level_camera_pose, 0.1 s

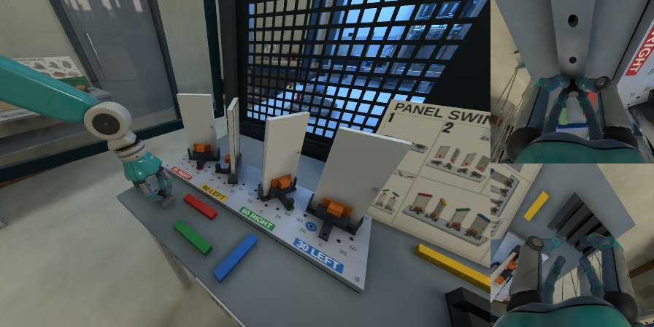R 411 159 17, 0 100 0, -60 0 -80, 36, tips 0 -24 123, 25 0 123, 0 25 123, -25 0 123. L -234 339 317, 21 98 -4, -15 7 99, 15, tips 0 15 123, 14 0 123, 0 -14 124, -15 0 124. Base. Head 25 37. Camera 376, 0 60 80, 100 0 0
R603540254500600500440500420036t500500500i500500500m500500500r500500500 L441585329521598496485507599015t500500500i500500500m500500500r500500500 B500500500 E500500

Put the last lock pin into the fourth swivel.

R603540254500600500440500420037t500500499i500500501r499500500 L441585329521598496485507599000t500472481i465500469m500535469r535500469
